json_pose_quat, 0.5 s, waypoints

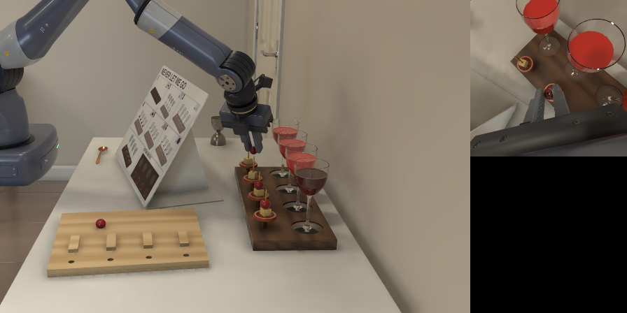R 663 -39 954, 26 43 -87, 86 -50 1, 17. Base. Camera 500 -1331 1348, 9 95 -31, 100 -8 3
{"arm": {"position": [0.663, -0.039, 0.954], "rotation": [0.125, -0.837, -0.482, -0.226], "gripper": 0.017}, "base": [0.000, 0.000, 0.000]}

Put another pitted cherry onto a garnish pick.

{"arm": {"position": [0.664, -0.039, 0.943], "rotation": [0.125, -0.837, -0.481, -0.227], "gripper": 0.012}}
